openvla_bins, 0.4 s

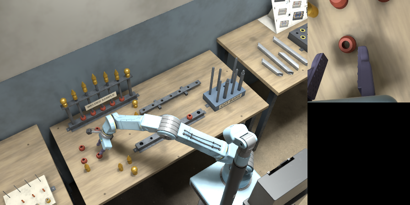R -300 231 1733, -49 68 55, -35 -73 59, 47. Base. Camera 1562, -6 -61 -79

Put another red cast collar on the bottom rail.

122 140 136 128 128 128 167 128 128 128
